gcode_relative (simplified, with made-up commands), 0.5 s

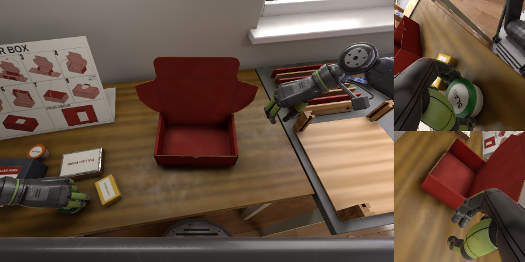R 434 -251 944, -1 0 -100, 4 100 0, 21, tips 15 28 124, 24 64 125, 7 65 125, -10 40 66, -21 39 60. L 223 369 820, 18 -1 -98, 0 100 -1, 55, tips 15 -10 124, 24 -80 125, 6 -79 125, -10 -41 60, -21 -40 54. Base. Head 0 57. Camera 91 1 1408, 54 0 -84, 0 -100 0

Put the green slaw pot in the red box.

T1 G91 G1 X0.0 Y0.0 Z0.0 A0.0 B0.0 C0.0 S21.0
T2 G91 G1 X0.3 Y0.0 Z23.7 A0.0 B0.0 C0.0 S40.1
T2 M100 (ring) 0.0 -0.5 -1.2
T2 M100 (little) -0.7 -0.4 -2.7
